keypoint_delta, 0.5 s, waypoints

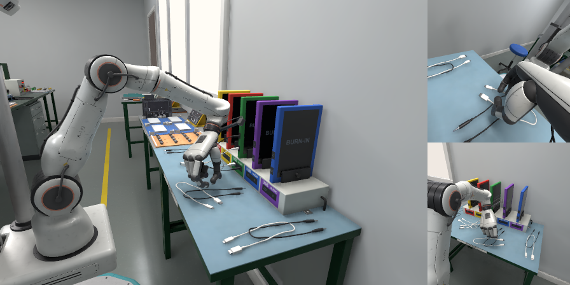R -5 403 756, 19 96 -20, -67 -3 -74, 3, tips 24 49 154, 25 85 157, 9 61 105, -14 57 94, -31 55 85. Base. Camera 452, 1 30 95, 100 -2 0

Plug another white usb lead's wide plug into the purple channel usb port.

R507506508492501495494502506t500500500i499500500m500500500r500500500l501501499 B500500500
